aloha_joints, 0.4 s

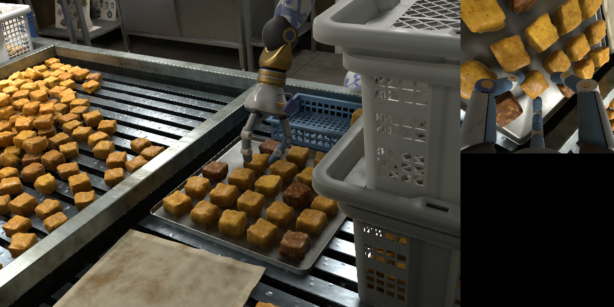R joints 8 30 -4 105 21 19 31, 623 -88 39, 47 -1 -88, 44 -87 24, 51, tips 0 -33 147, 29 17 146, -29 17 147. Torso joints 388. Base. Camera 1372 419 590, -68 -52 -51, -56 82 -10
[0.141, 0.516, -0.066, 1.832, 0.361, 0.334, 0.547, 0.36, 0.000, -0.033, 0.147, 0.029, 0.017, 0.146, -0.029, 0.017, 0.147, 0.388, 0.000, 0.000, 0.000]

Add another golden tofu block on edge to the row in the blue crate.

[0.371, 0.387, 0.133, 1.873, 0.460, 0.432, 0.267, 0.33, 0.000, -0.031, 0.147, 0.028, 0.016, 0.146, -0.027, 0.015, 0.147, 0.388, 0.000, 0.000, 0.000]
